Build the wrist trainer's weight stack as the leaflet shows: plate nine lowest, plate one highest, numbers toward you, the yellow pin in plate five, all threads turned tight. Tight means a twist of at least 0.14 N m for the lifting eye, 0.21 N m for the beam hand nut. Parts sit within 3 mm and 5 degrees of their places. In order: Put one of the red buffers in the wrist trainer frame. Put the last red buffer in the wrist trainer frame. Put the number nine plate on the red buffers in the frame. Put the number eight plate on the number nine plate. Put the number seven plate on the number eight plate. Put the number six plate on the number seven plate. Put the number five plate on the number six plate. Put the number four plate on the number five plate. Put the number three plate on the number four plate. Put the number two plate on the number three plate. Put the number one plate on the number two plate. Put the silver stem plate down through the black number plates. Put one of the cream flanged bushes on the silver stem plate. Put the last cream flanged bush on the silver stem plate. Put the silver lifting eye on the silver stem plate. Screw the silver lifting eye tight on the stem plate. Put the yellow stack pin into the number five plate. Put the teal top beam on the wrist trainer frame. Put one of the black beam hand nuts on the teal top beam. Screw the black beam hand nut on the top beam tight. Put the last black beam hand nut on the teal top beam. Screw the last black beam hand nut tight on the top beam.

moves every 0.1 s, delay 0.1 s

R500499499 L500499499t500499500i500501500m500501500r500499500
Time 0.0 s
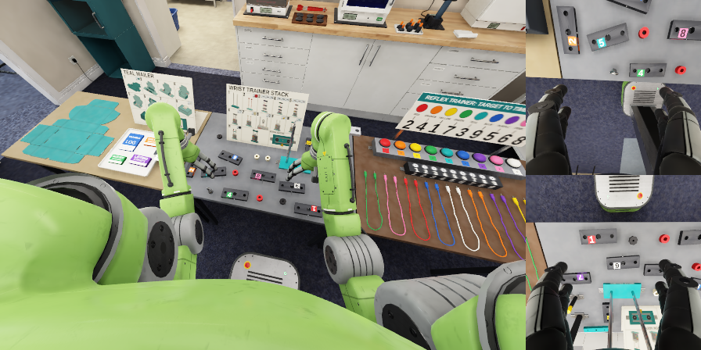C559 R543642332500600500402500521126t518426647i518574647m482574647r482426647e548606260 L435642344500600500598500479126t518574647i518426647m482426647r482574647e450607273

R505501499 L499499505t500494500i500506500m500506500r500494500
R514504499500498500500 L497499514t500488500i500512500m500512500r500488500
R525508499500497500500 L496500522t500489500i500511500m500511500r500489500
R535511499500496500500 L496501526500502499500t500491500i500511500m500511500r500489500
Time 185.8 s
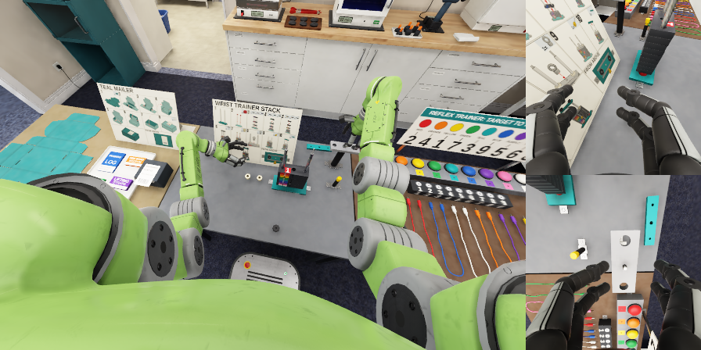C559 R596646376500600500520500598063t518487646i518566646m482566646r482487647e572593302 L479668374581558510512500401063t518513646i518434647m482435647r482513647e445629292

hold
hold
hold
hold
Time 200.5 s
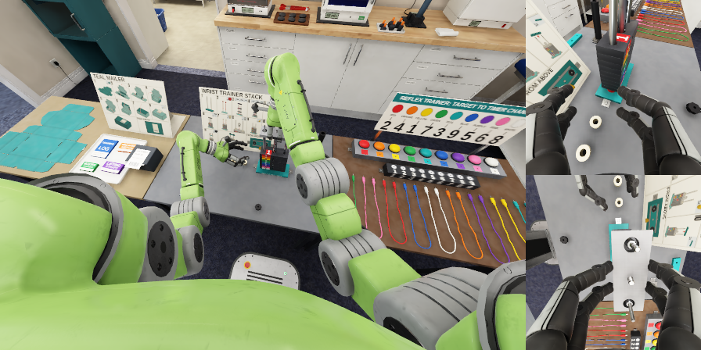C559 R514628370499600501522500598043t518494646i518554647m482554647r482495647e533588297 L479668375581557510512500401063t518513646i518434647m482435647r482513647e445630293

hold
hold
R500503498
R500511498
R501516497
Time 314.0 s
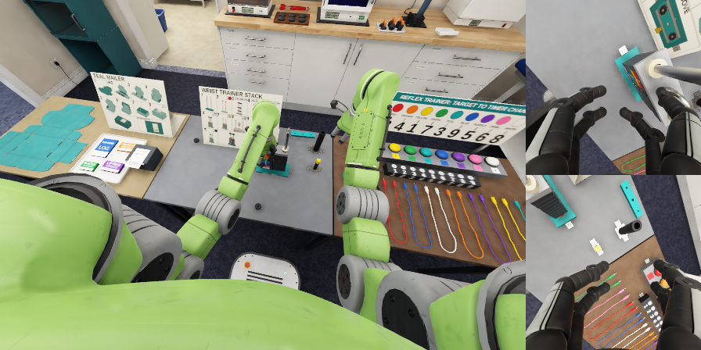C559 R577628372505596526565477572063t518487646i518566647m482566647r482487647e560603288 L501650360497600507569496572071t518569647i518482646m482482647r482518647e470614290

Lt501514494
Lt501516493
Lt501518491
L501497500t501518491
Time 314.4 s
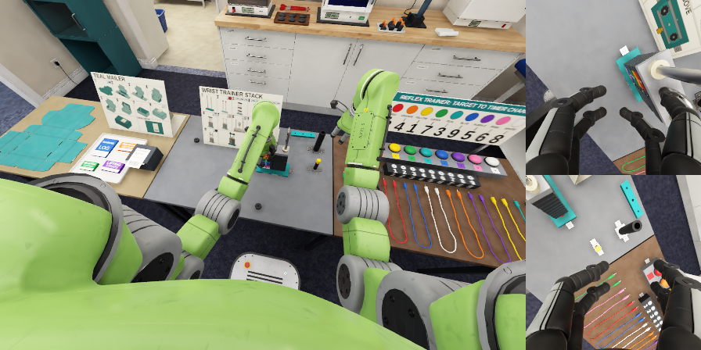C559 R578628372505596526565477572063t518487646i518566647m482566647r482487647e561603288 L501650360497600507569497572075t519573646i518482646m482482647r482518647e470614290

L500495499t500516491
L502494498t498512494
L503494499t497506497
L504495500t496499500
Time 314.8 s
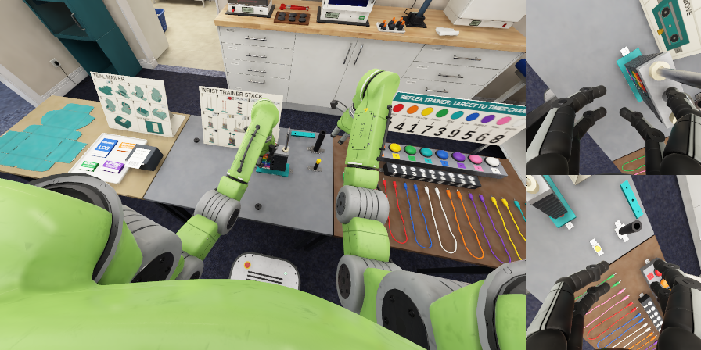C559 R577628372505596526565477572063t518487646i518566647m482566647r482487647e561603288 L500650359497600507569497573082t519580643i518482646m482482647r482518647e470613289

L504496501t496494503
Lt497491504
Lt500491504
Lt503495502
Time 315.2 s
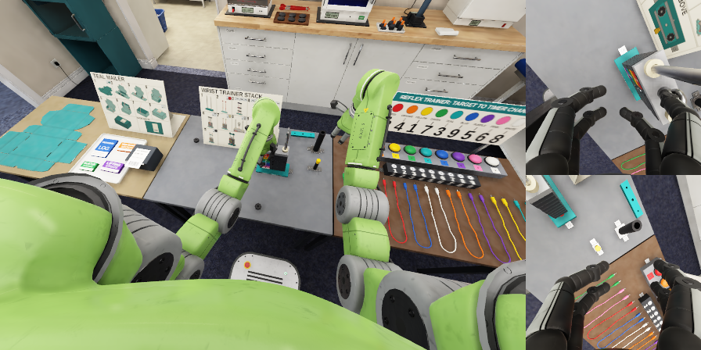C559 R577628372505596526565477572063t518487646i518566647m482566647r482487647e560603288 L501649360497600507569496572074t515572647i518482646m482482647r482518647e470613290

Lt503500499
L498500499t504505497
hold
L499500501t500501499
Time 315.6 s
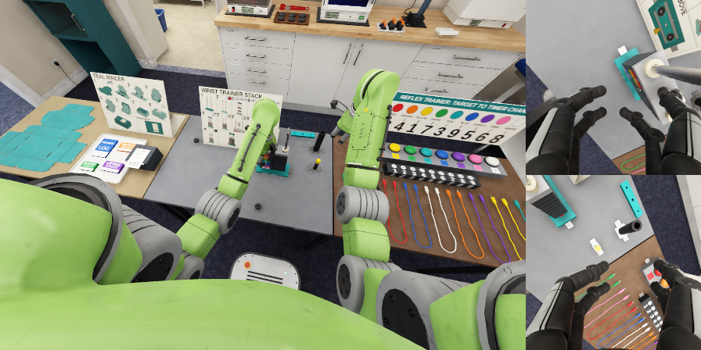C559 R577628372505596526565477572063t518487646i518566647m482566647r482487647e560603288 L501649360498600508569496572074t519572646i518482646m482482647r482518647e470613290

L499500503t499498501
L499500504
L499499505
L500499505
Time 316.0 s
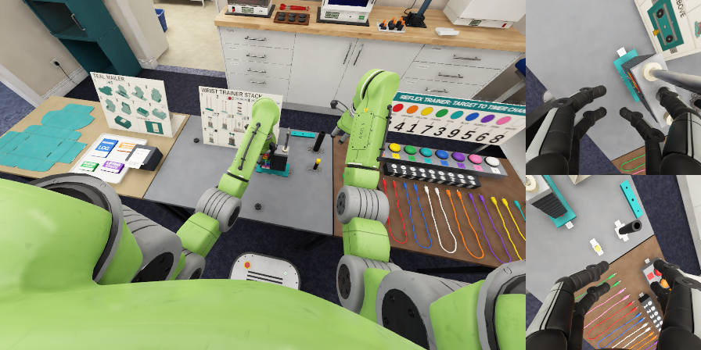C559 R577628372505596526565477572063t518487646i518566647m482566647r482487647e560603288 L501649361497600507569497572073t519571646i518482646m482482647r482518647e470613291

L501499504t499502499
L502499504t499507498
L503499504t499509497
L503499504501502500500t499509497
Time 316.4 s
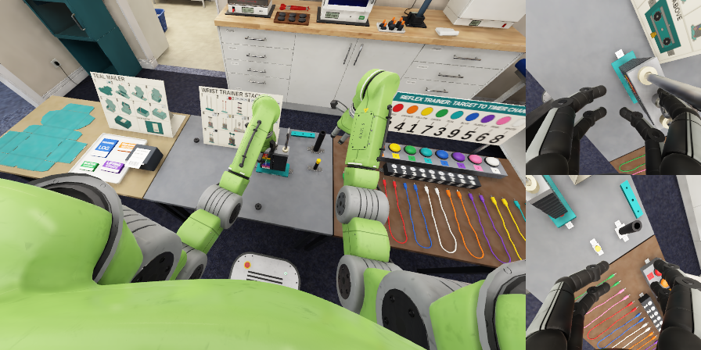C559 R577628372505596526565477572063t518487646i518566647m482566647r482487647e560603288 L501649364497600507569497572074t518572646i518482646m482482647r482518647e471612293

L502498505502505501500t500510496
L501499505502508501500
L500499505502509500500t501506498
L500500504502509500500t501498501
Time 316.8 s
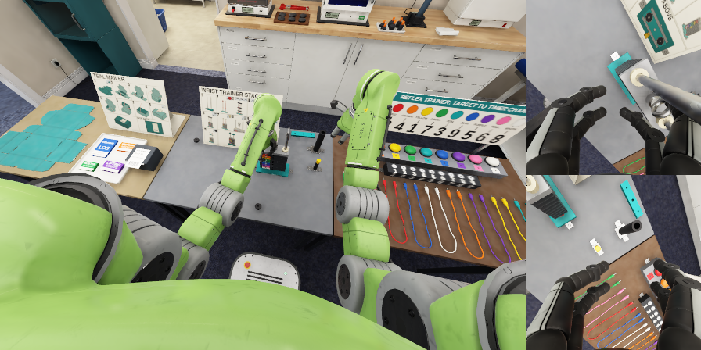C559 R577628371505596526565477572063t518487646i518566647m482566647r482487647e560603288 L502649366497600509575496566084t519583642i518482646m482482647r482518647e472613295

L500501504503510500500t501490504
L500501503503510501500t500489503
L500501503503510501500t499487503
L501501502502510500500t497488502
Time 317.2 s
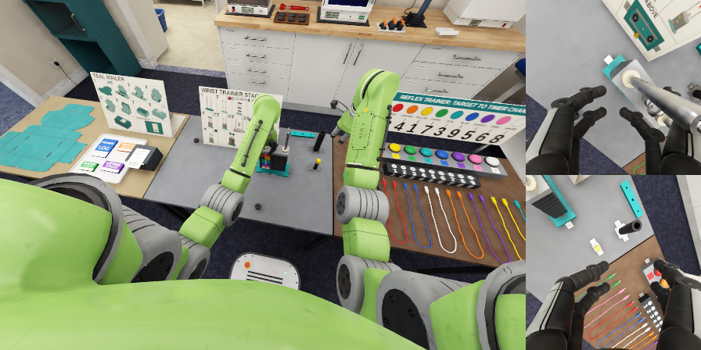C559 R577628371505596526565477572063t518487646i518566647m482566647r482487647e560603288 L502649368498599513583494556076t520575645i518482646m482482647r482518647e472614295

L502501501502508500500t496492502
L503501498501506500500t495499501
L504501496501504501500t496500502
L505501494t498500502
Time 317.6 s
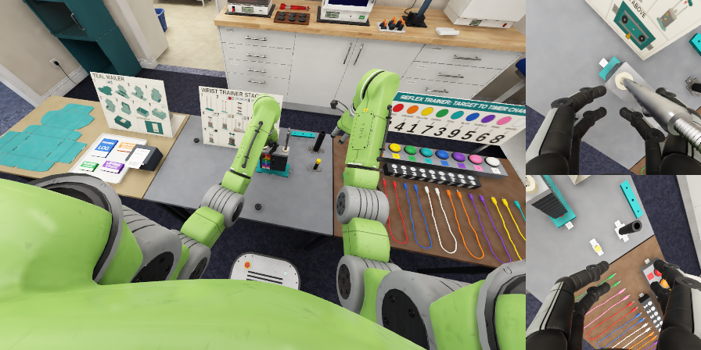C559 R577628371505596526565477572063t518487646i518566647m482566647r482487647e560603287 L503649369500599516587492548072t517570646i518482646m482482647r482518647e472616295

L505501492t500501501
L504502492t503504499
Lt504506498
Lt504504497
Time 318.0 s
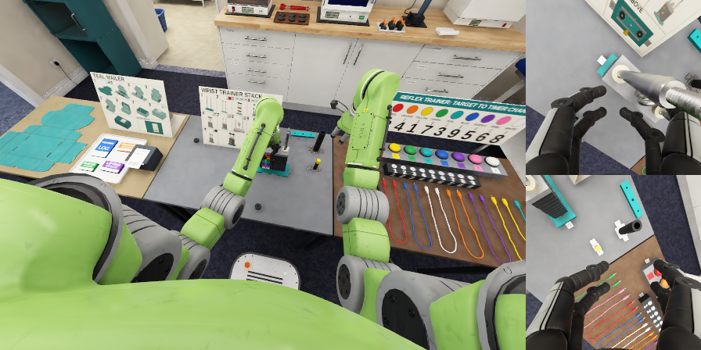C559 R577628371505596526565477572063t518487646i518566647m482566647r482487647e560603288 L505650368500599516588493547079t519577645i518482646m482482647r482518647e472617294

Lt503501498
Lt500496499
Lt498494502
Lt497494502
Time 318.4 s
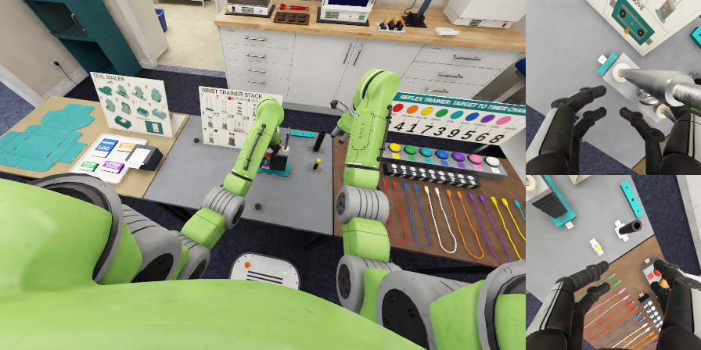C559 R577628372505596526565477572063t518487646i518566647m482566647r482487647e560603288 L505650368499599516588493547077t520575644i518482646m482482647r482518647e472617294

L501498499500499499500t496494503
L503498500501497497500t495495504
L502498502501497496500t496492505
L498499504501498498500t498495503
L493500505t502501500
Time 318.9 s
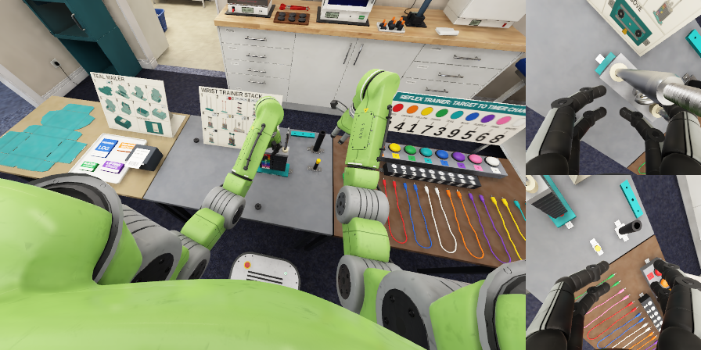C559 R577628371505596526565477572063t518487646i518566647m482566647r482487647e560603288 L506649368502599517586490549073t515571648i518482646m482482647r482518647e472617294

L489501504t506506497
L489500501t508510494
L490499498t504504496
L492498497t499497500
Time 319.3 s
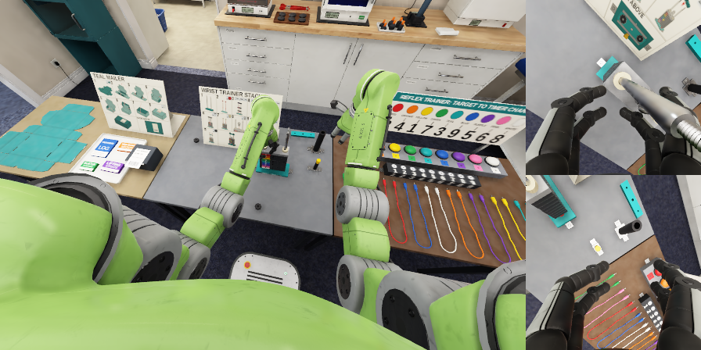C559 R577628371505596526565477572063t518487646i518566647m482566647r482487647e560603288 L503650370502599517586490550077t520576645i518482646m482482647r482518647e471617294

Lt497494502
Lt497495502
L500500499
hold
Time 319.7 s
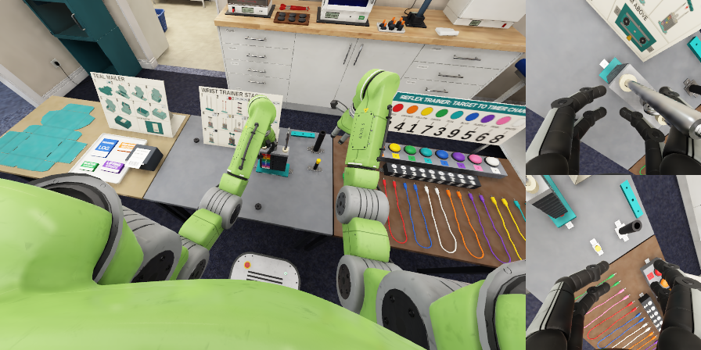C559 R577628372505596526565477572063t518487646i518566647m482566647r482487647e560603288 L501649370502598517586490550073t519572646i518482646m482482647r482518647e470617294

L499500498500501500500
L497500496501503500500
L497499495501505499500
L499499498501506499500
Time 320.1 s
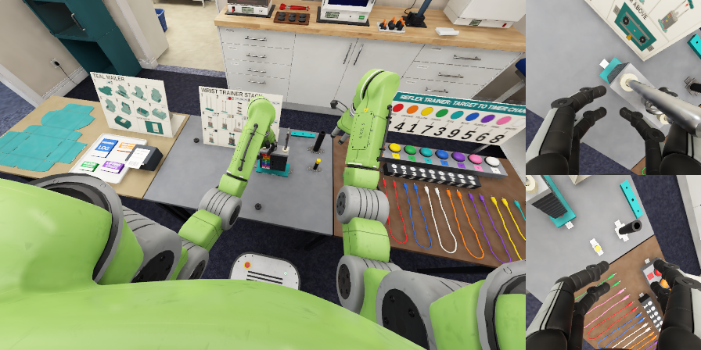C559 R577628371505596526565477572063t518487646i518566647m482566647r482487647e560603288 L500650369502598518587489547073t518571646i518482646m482482647r482518647e470618293

L501500501501507500500
L501501502501507500500
L502500500501506499500
L504499498t500505499
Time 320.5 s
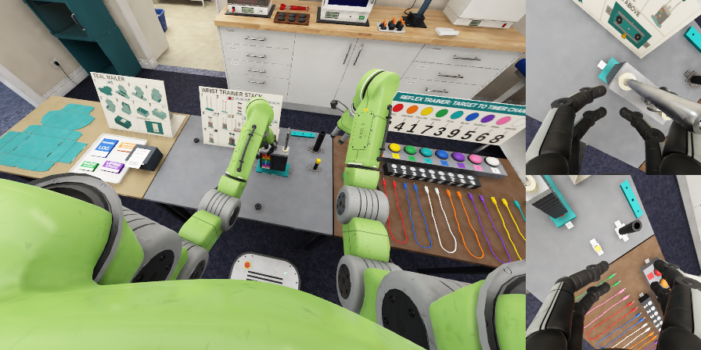C559 R577628372505596526565477572063t518487646i518566647m482566647r482487647e560603288 L501650370505598519592488538071t519569646i518482646m482482647r482518647e469619293

L505499496500501500500t500505499
L506499495t499506499
L506500495t497508497
L501499499500500500500t496511496
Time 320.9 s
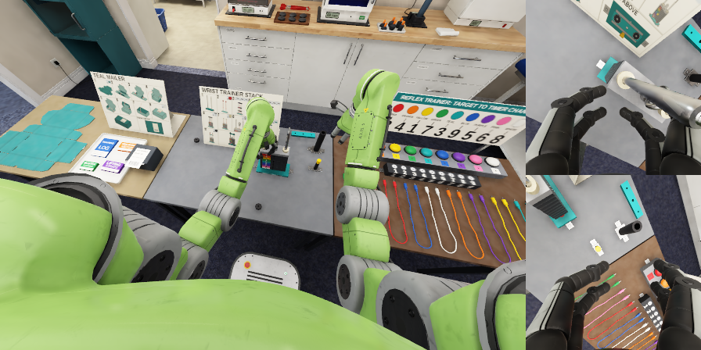C559 R578628371505596526565477572063t518487646i518566647m482566647r482487647e561603288 L502650369505598519591488539072t520570647i518482646m482482647r482518647e470619292

L501499500500501500500t494515494
Lt495515493
L502499498t498508495
Lt502494502
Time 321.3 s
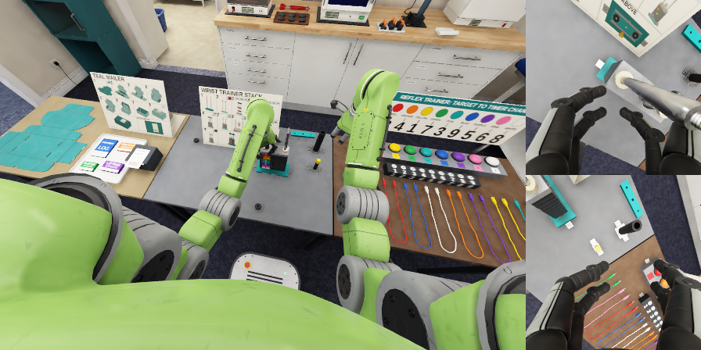C559 R577628371505596526565477572063t518487646i518566647m482566647r482487647e560603288 L502650369506598518591488538088t514586641i518482646m482482647r482518647e469619293

Lt504487505
Lt503487505
L500498501499497501500t503488504
L500497501497493501500t503487505
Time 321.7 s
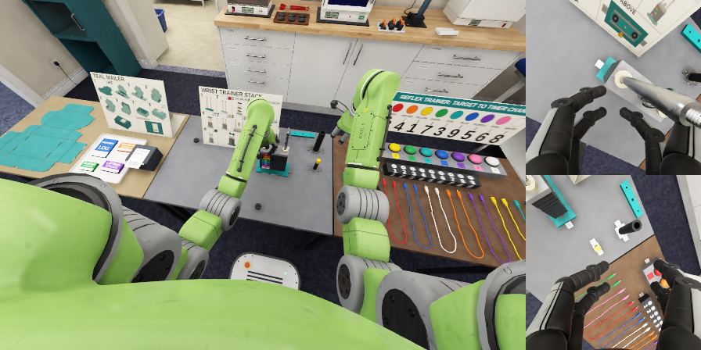C559 R577628372505596526565477572063t518487646i518566647m482566647r482487647e560603288 L502650370506598519592488538078t518577644i518482646m482482647r482518647e469619293

L500495499496489501500t502489505
L499495496495487501500t500499501
L500495494495486501500t498504499
L501495493495486500500t498505498
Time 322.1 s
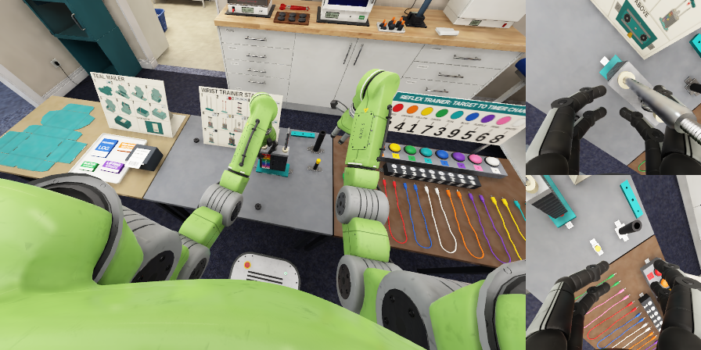C559 R577628371505596526565477572063t518487646i518566647m482566647r482487647e560603288 L502648369501599513585492553068t520566648i518482646m482482647r482518647e471615295

L502496494496491500500
L501498496498496500500
hold
hold
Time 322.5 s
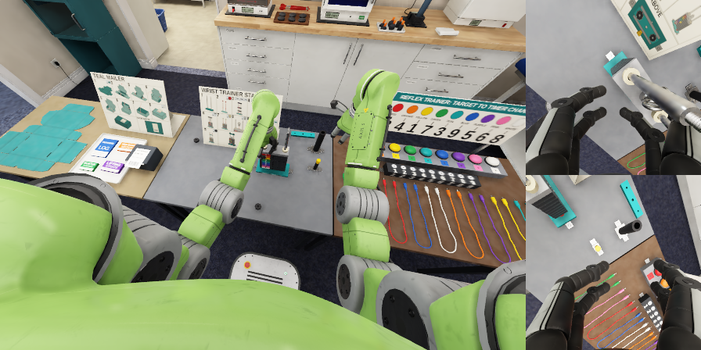C559 R577628372505596526565477572063t518487646i518566647m482566647r482487647e560603288 L502647367500600509578495562072t518570647i518482646m482482647r482518647e472611296

hold
hold
hold
L499499499
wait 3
L501499497
L503499496
L504499494
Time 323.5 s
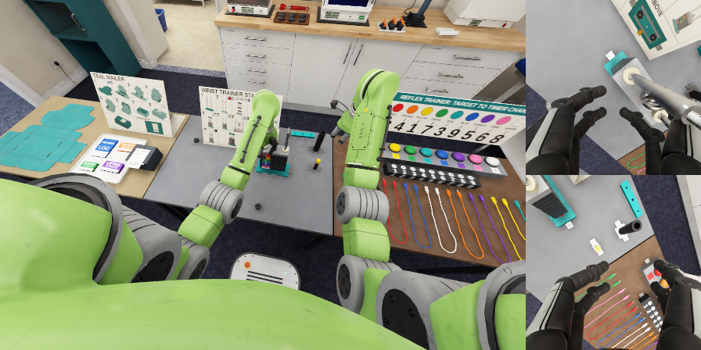C559 R577628371505596526565477572063t518487646i518566647m482566647r482487647e560603288 L503647367500600509578495562072t518570647i518482646m482482647r482518647e472611296

L504500494
L502500495
Lt500503499
Lt499507497
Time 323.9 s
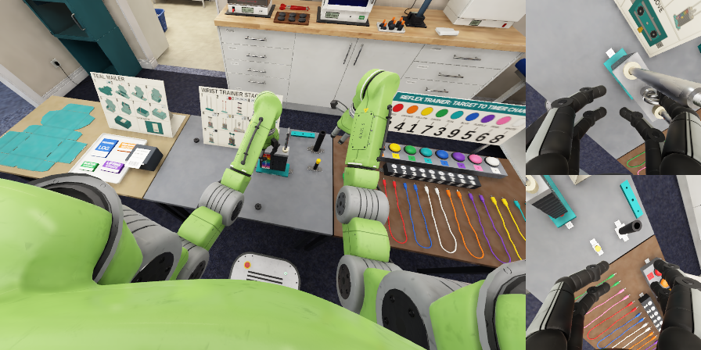C559 R577628371505596526565477572063t518487646i518566647m482566647r482487647e560603288 L504647365500600509578495563072t519571647i518482646m482482647r482518647e472612295

Lt499510496
Lt499511496
L501499500t498508497
L502500500t499498501
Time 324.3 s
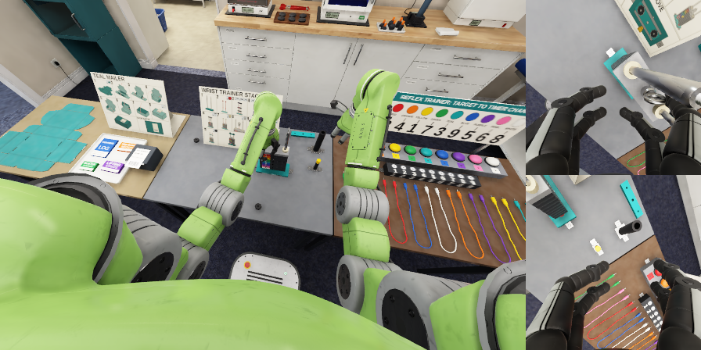C559 R577628372505596526565477572063t518487646i518566647m482566647r482487647e560603288 L504647365500600509578495562085t518583642i518482646m482482647r482518647e472612295

L503500498t500491503
L503500494t501489504
L502499495t501491503
Lt501490504
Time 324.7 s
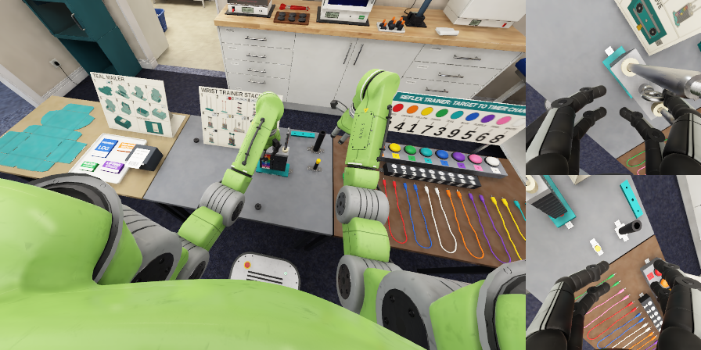C559 R577628371505596526565477572063t518487646i518566647m482566647r482487647e560603288 L505647364500600509578495562079t519577644i518482646m482482647r482518647e472612294

Lt500488504
Lt499488505
L498500497t498489505
L494501500t496490505
L490502503t495491503
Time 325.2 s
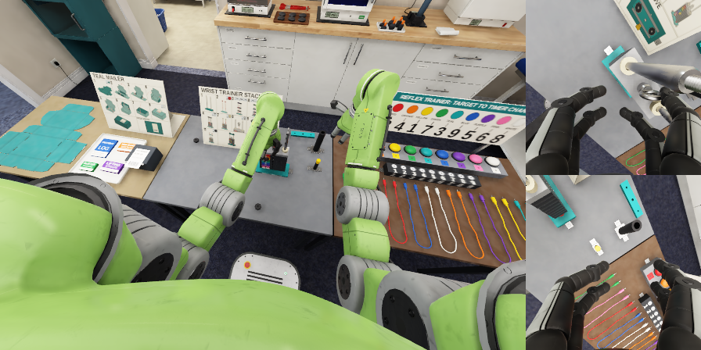C559 R577628371505596526565477572063t518487646i518566647m482566647r482487647e560603287 L506647365500600509578494563076t520574646i518482646m482482647r482518647e472611294

L489503502t496492502
L491503499t499495500
L497501496t502504497
L502500494t503505497
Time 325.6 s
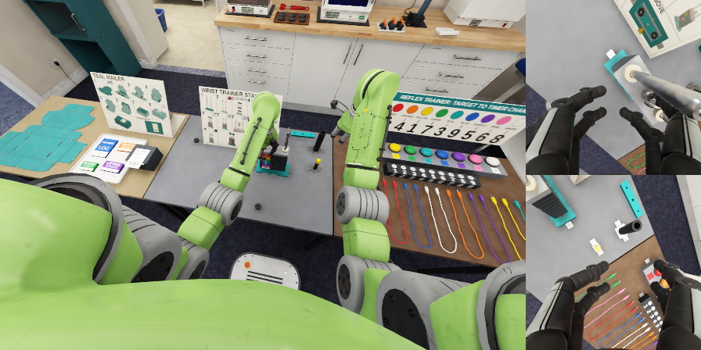C559 R577628371505596526565477572063t518487646i518566647m482566647r482487647e560603288 L503648366500600509578495562069t515567648i518482646m482482647r482518647e471612294

L506500492t502503499
L506500492t502503500
L505500494t501504500
L504500495t499505499
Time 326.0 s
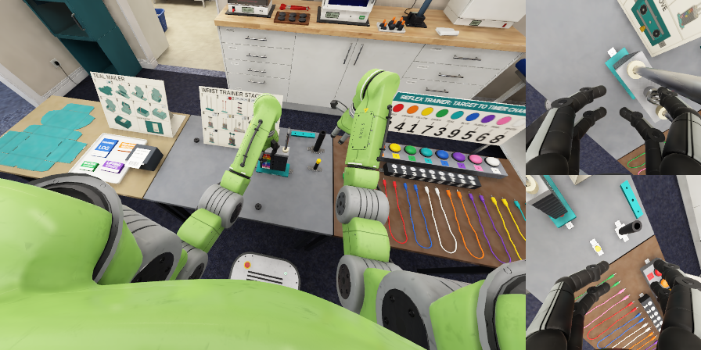C559 R577628371505596526565477572063t518487646i518566647m482566647r482487647e560603288 L504648364500600509577494563073t520571646i518482646m482482647r482518647e472612293

Lt496507498
Lt493509496
L503500498t491509496
L501499502t490508495
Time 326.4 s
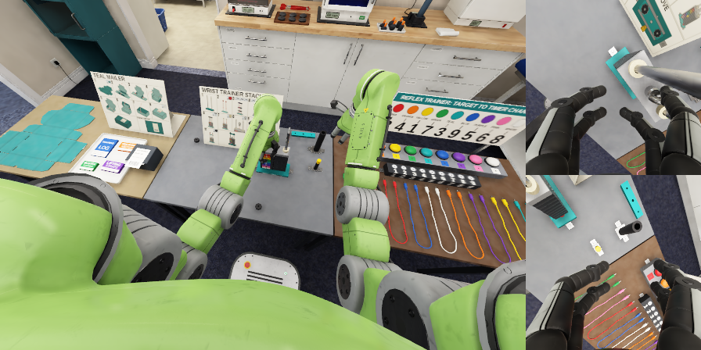C559 R578628371505596526565477572063t518487646i518566647m482566647r482487647e561603288 L504648363500600509576494564077t519575646i518482646m482482647r482518647e472612293

L499498505
L500496505t497505496
L502495503t504502498
L503496498t510495501
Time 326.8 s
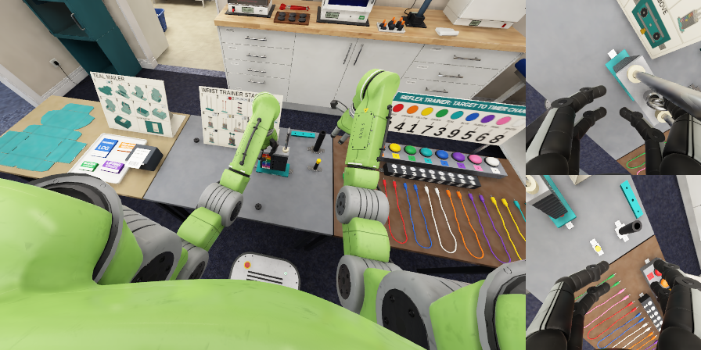C559 R577628371505596526565477572063t518487646i518566647m482566647r482487647e560603288 L503648366500600508577495564082t512580642i518482646m482482647r482518647e472612294

L504498493t508492504
L505500491t502492503
L506500491t498495503
L504500493t495495503
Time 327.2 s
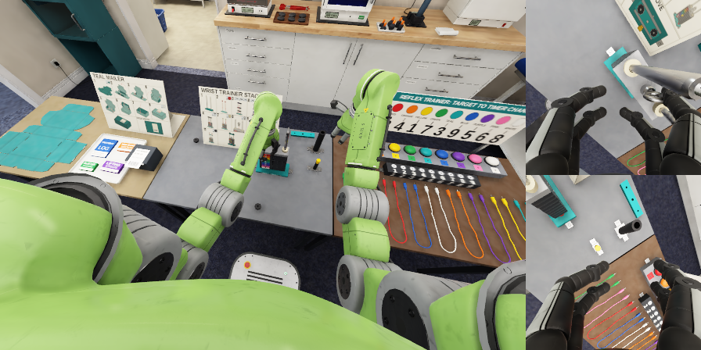C559 R577628371505596526565477572063t518487646i518566647m482566647r482487647e560603288 L505647364500600509578494563077t521575644i518482646m482482647r482518647e472611293

L503500494t492495504
Lt490493504
Lt490492503
Lt491490503
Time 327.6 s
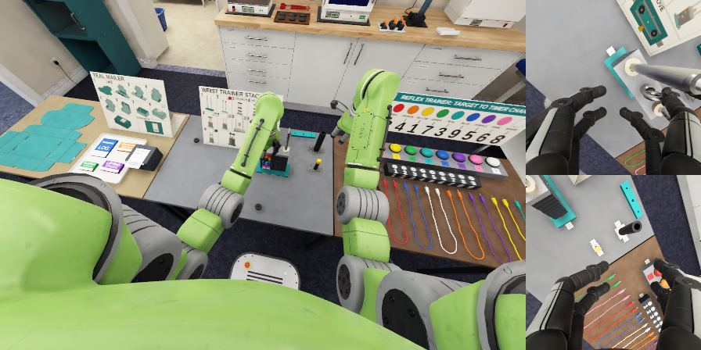C559 R577628371505596526565477572063t518487646i518566647m482566647r482487647e561603287 L505646363500600510576494564079t517577646i518482646m482482647r482518647e472611292

Lt494488502
Lt497489501
Lt500492500
L503502491t502489500
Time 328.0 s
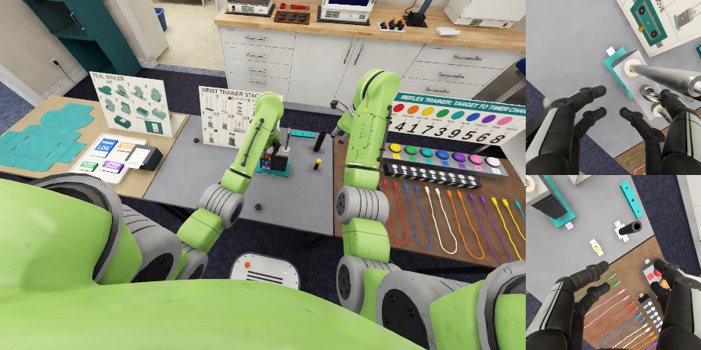C560 R577628371505596526565477572063t518487646i518566647m482566647r482487647e560603286 L505646363500600509576494565077t516575645i518482646m482482647r482518647e472611292

L503502490t503490502
L503501490t501490505
L504501490t498488507
Lt493488507
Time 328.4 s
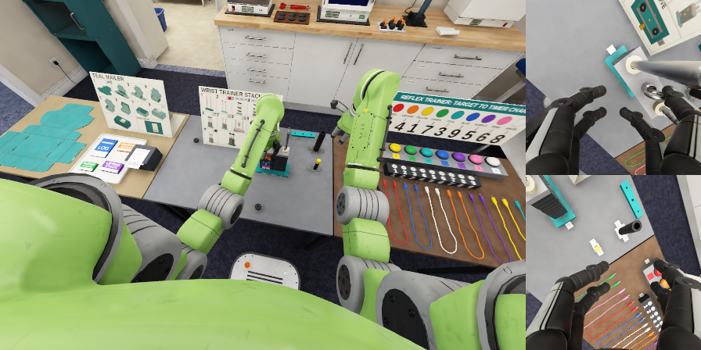C560 R577628371505596526565477572063t518487646i518566647m482566647r482487647e560603287 L505647362500600509576494565077t522575643i518482646m482482647r482518647e472611291

L503502492t489488506
Lt488486506
Lt488484506
Lt489481505
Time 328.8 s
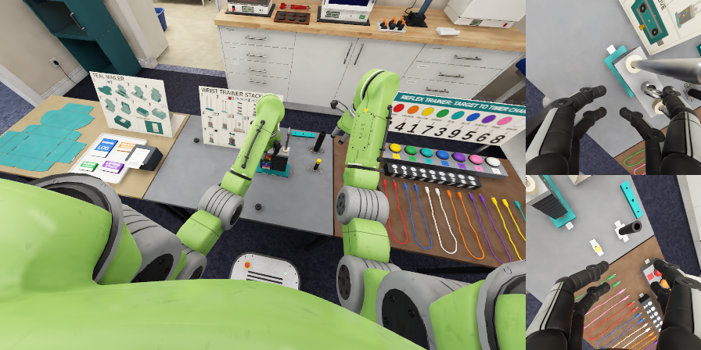C560 R577628371505596526565477572063t518487646i518566647m482566647r482487647e561603286 L506646362500600510575493565079t520578645i518482646m482482647r482518647e472611291

Lt490479504
Lt491485502
Lt493486501
Lt496484502
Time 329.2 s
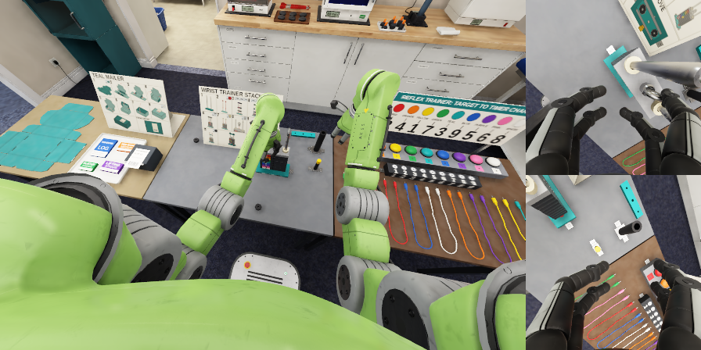C560 R577628371505596526565477572063t518487646i518566647m482566647r482487647e560603286 L506646362500600510575493566078t516576645i518482646m482482647r482518647e472611290

Lt498482503
Lt500480506
L503501490t500484507
L503502488t500488507
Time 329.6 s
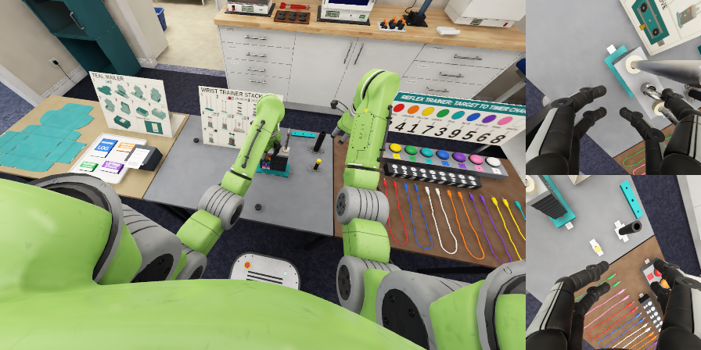C560 R577628370505596526565477572063t518487646i518566647m482566647r482487647e560603286 L506647362500600509575494566077t518575643i518482646m482482647r482518647e472611291

L502504487t497488507
L502504488t493488507
Lt488482507
Lt488475507
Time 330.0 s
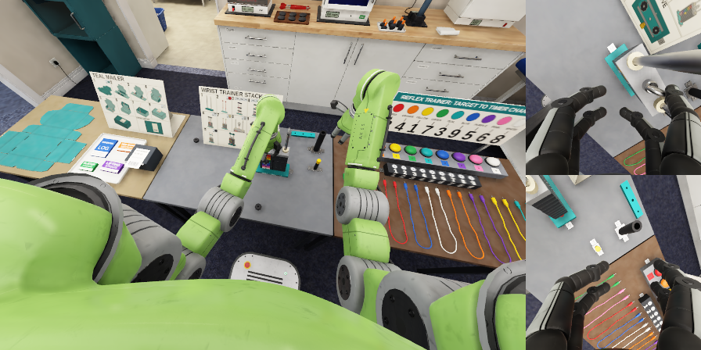C560 R577628371505596526565477572063t518487646i518566647m482566647r482487647e561603286 L506647361500599510575493566082t523581644i518482646m482482647r482518647e472612290

Lt489478506
Lt489481504
Rt500490500i500498500m500498500r500489500 L502504490t490481503
R500502496499497498500t500489500i500493500m500492500 L499503495t490479503
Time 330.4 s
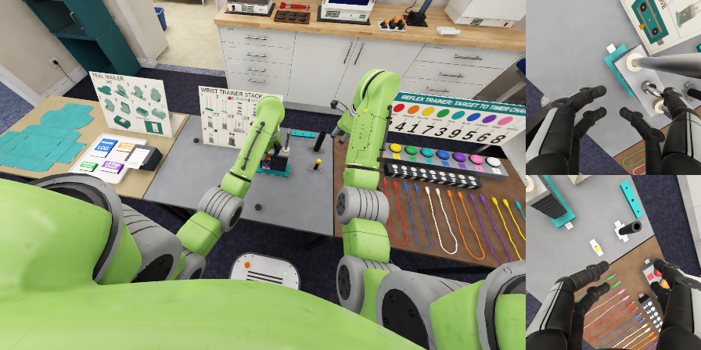C560 R577628370505597526565477572063t518487646i518566647m482566647r482487647e560603286 L506647361501599510575493566081t519579644i518482646m482482647r482518647e472612289

R499508498498493495500i500488500m500488500 L497501501t492473505
R498515499496489491500i500489500m500488500 L495499506t495471507
R497520500495485488500i500489500m500488500 L493498508t500478507
R494527502492481486500i500488500m500488500 L492493506t506486507
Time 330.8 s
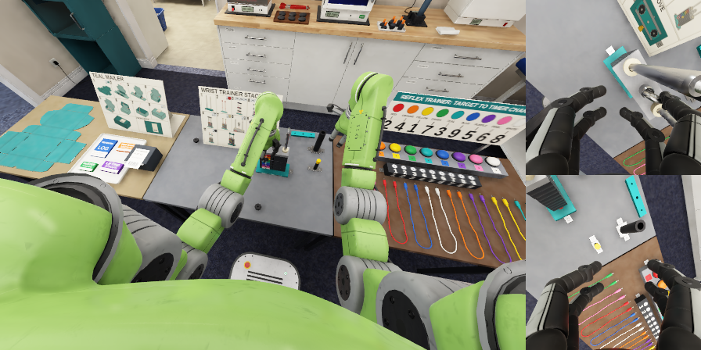C560 R577633371511597522554475580062t518476647i518554647m482553647r482476647e557604287 L504646365500600509576494564070t512568646i518482646m482482647r482518647e472611294

R492532504490478484500i500488500m500488500 L493486504t511491505
R492535505488477483500i500488500m500488500 L495481501t511503500
R494536505487476483500i500488500m500488500 L496481497t504513496
R494537505486477485500i500488500m500488500 L494484486t497514495
